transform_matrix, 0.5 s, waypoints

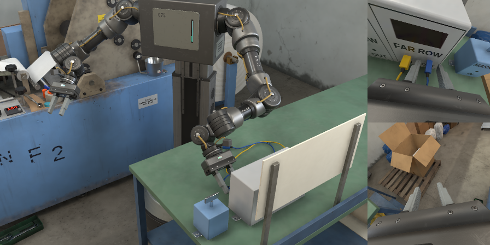R 589 -332 169, 80 4 -59, 4 -100 0, 42. L 652 413 54, 47 67 -58, 82 -57 0, 42. Base. Camera 1649 626 912, -80 -31 -51, -36 93 0
right matrix: 0.592 0.043 0.805 0.589 0.025 -0.999 0.035 -0.332 0.806 -0.001 -0.592 0.169; gripper: 0.042
left matrix: 0.327 0.821 0.468 0.652 0.477 -0.571 0.668 0.413 0.816 0.004 -0.578 0.054; gripper: 0.042
base: 0.000 0.000 0.000

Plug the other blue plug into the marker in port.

left matrix: 0.350 0.793 0.498 0.642 0.461 -0.609 0.646 0.398 0.816 0.004 -0.579 0.075
